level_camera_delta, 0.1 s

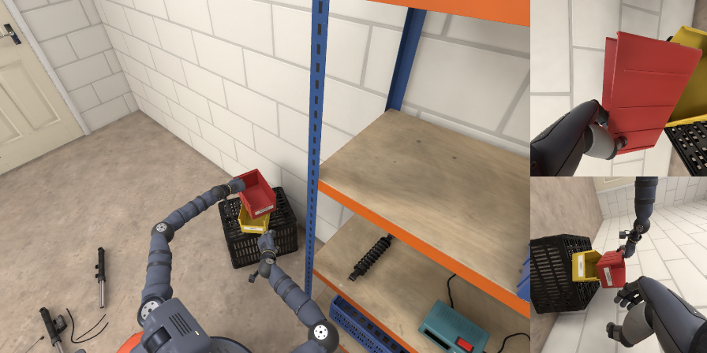R -56 1162 754, 45 70 55, -56 -26 78, 36, tips 15 21 124, 21 72 125, 4 72 125, -12 72 121, -28 75 109. L -240 1193 1135, -14 71 69, -94 11 -31, 0, tips 16 -38 124, 22 -50 126, 4 -51 125, -13 -50 121, -28 -49 109. Camera 1707, -6 70 71, 100 8 0

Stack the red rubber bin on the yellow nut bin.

R500500500500500500501t500499500i500500500m500500500r500500500l500500500 L499500501500504500500t505470485i497519491m500505498r502506497l500500500
